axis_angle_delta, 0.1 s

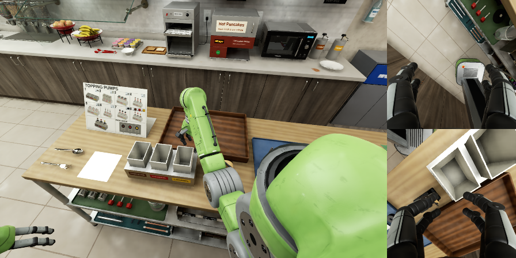R 513 -331 202, 1 1 -100, 97 23 1, 48, tips 18 -33 147, 18 31 147, -18 31 147, -18 -31 147. L 470 318 189, 0 0 -100, 0 -100 0, 126, tips 18 74 147, 18 -74 147, -18 -74 147, -18 74 147. Base. Head -35 45. Camera 100 -47 804, 58 -41 -71, -57 -82 0

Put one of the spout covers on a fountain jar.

right position: -3.5 -5.9 -0.1; rotation: -0.01 0.06 -1.00 12.8; gripper: 4.2; thumb: 0.0 0.4 -0.1; index: 0.0 -0.4 -0.1; middle: 0.0 -0.4 -0.1; ring: 0.0 0.4 -0.1
left position: 0.0 0.0 0.0; rotation: 0.51 -0.85 -0.12 0.1
base: 0.0 0.0 0.0
